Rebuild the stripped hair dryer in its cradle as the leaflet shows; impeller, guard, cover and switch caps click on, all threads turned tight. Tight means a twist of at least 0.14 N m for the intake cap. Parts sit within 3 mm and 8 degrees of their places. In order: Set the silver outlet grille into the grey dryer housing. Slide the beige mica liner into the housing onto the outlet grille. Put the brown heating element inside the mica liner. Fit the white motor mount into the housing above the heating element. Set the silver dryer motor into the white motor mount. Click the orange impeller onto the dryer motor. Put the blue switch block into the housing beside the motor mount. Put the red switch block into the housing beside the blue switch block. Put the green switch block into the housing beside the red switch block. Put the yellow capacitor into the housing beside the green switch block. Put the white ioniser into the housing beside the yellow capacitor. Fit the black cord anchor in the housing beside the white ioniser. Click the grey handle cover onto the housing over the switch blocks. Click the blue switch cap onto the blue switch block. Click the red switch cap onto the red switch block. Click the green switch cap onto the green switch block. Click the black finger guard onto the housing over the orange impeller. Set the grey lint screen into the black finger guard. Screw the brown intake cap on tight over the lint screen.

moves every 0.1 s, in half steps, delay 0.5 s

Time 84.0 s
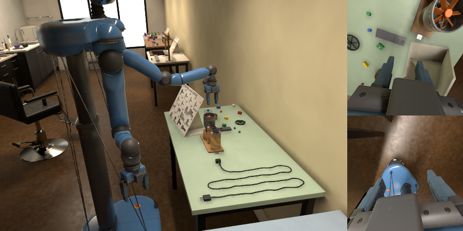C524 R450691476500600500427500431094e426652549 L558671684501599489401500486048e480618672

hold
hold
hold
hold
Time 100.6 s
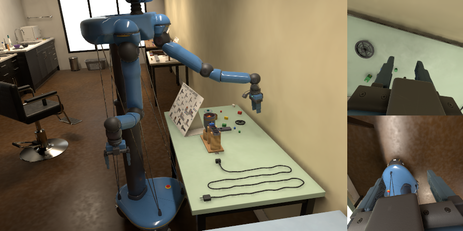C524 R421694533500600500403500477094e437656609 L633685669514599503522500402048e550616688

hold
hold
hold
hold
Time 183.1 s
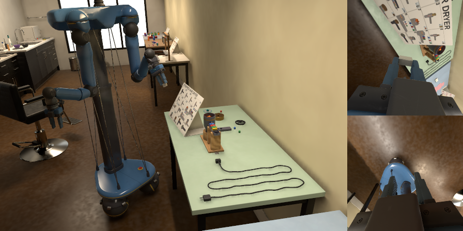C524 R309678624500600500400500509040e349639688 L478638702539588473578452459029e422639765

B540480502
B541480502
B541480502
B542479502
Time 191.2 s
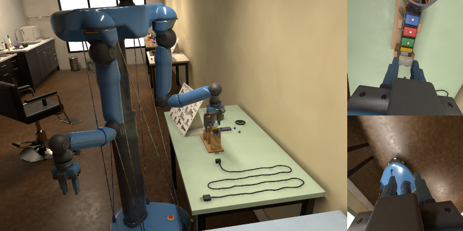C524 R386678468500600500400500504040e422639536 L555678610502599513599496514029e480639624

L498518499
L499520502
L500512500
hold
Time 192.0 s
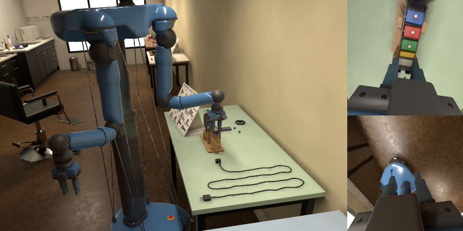C524 R386678468500600500400500504040e422639536 L555687610498599514599500514029e480639624

hold
hold
hold
hold
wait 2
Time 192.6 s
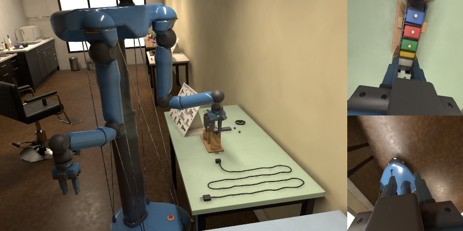C524 R386679468500600500400500504040e422640536 L555687610498599514599500514038e480639624

L500474500500504500500
L502450494499510497510
L504452474495530496500
L504466454495552496500
L503482445494568498500
L501494444494574500500
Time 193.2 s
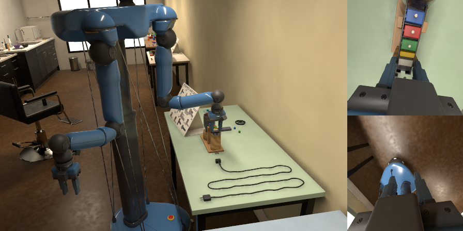C524 R386678468500600500400500504040e422639536 L555685610498599514599500513038e480639624

L500504448495576502500
L501510451497576503500
L499516454496576505500
L499520461496576505500
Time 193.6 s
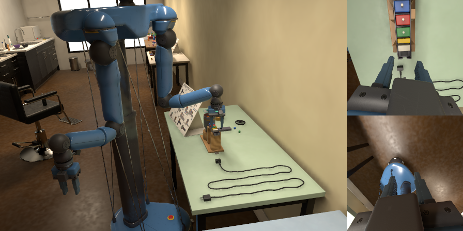C524 R386678468500600500400500504040e422639536 L556677603505599511599497484048e481639624

L497524466498576506500
L495528470498576506500
L496530472500576506500
L497532477502576505500
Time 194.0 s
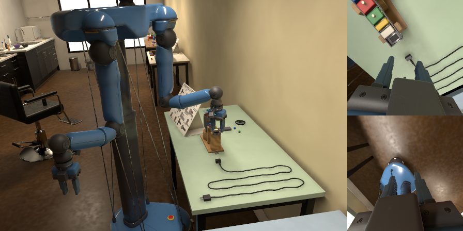C524 R386678468500600500400500504040e422639536 L556678591507600504573497432048e482639624

L498534480502578505500
L497536481501576507500
L498538484504576506500
L497540486504578506500
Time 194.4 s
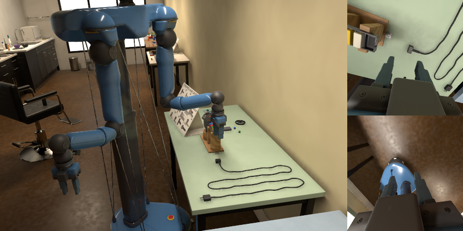C524 R386678468500600500400500504040e422639536 L555685583502600499516499401048e485639623

L496542490504576506500
L498544490507576505500
L499548493507576503500
L500554494507574503500
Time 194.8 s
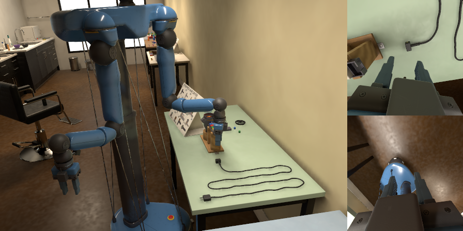C524 R386678468500600500400500504040e422639536 L555692579498600500465500406048e488639621

L502554496507566503500
L501550498505554504500
L500530500504532502500
hold
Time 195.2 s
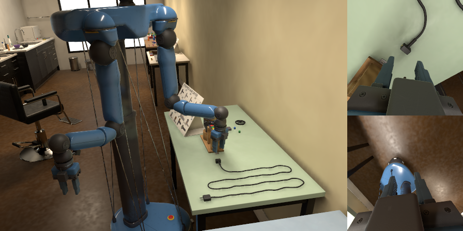C524 R386678468500600500400500504040e422639536 L554702577496600507418501442048e491639619

hold
hold
L500500500
hold
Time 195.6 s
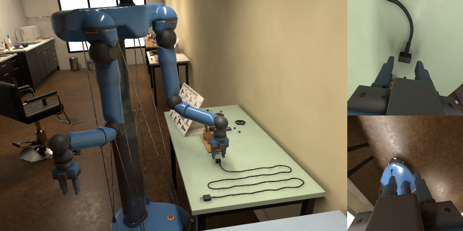C524 R386678468500600500400500504040e422639536 L554714576498599514401500486048e494639616

L500504500
L501514498
L501520498
L500518500
L499514502
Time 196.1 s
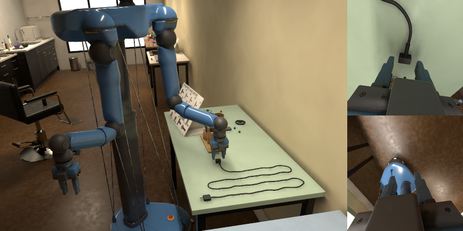C524 R386678468500600500400500504040e422639536 L554714576498599514401500486048e494639616

hold
hold
L500498500500500500460
L500500500500500500460
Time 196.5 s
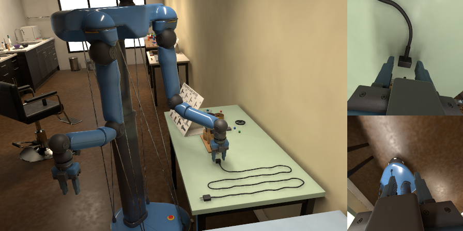C524 R386678468500600500400500504040e422639536 L554718576498599514401500486048e495639616

L500500500500500500460
L500500500500500500462
hold
hold
L500494500
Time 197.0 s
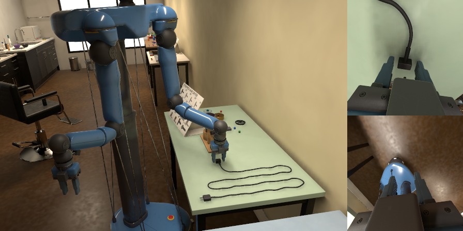C524 R386678468500600500400500504040e422639536 L554718576498599514401500486045e495639616

L500470500
L500450500
L500462500
hold
hold
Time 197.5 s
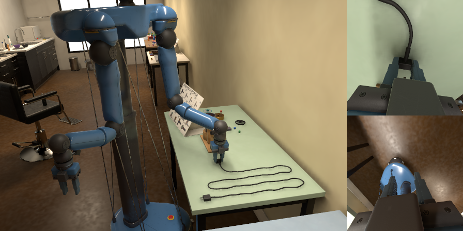C524 R386678468500600500400500504040e422639536 L554718576498599514401500486029e495639616

L500500500
L500492500498500499500
L501460503496500494500
L503424508494500489500
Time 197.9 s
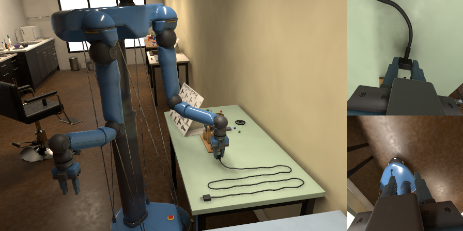C524 R386678468500600500400500504040e422639536 L554711576498599514401500486029e494639617

L506398518492500488500
L508384527495500487500
L508384542496500488500
L509396558499500491500
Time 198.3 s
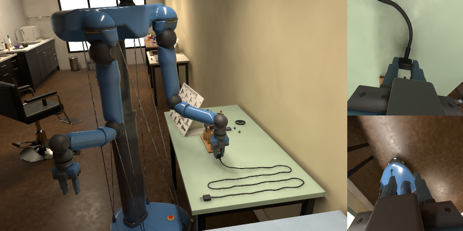C524 R386678467500600500400500504040e422639536 L555707576500599513401502486029e492639618

L505428576
L500466589506500500500
L496500589508500508500
L493520575507500514500
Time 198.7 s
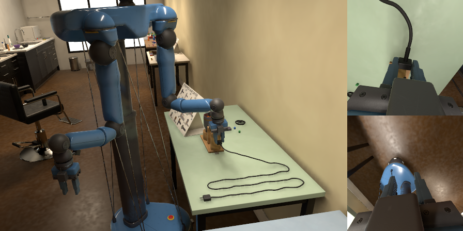C524 R386678468500600500400500504040e422639536 L556683582510599507402511486029e486639623

L494518545
hold
L499502502502500501500
L500500500
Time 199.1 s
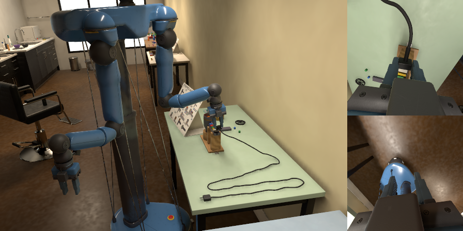C524 R386678468500600500400500504040e422639536 L557673597511599509402512486029e482639624

hold
L500502500
L502514501501500507500
L503526499504498512500
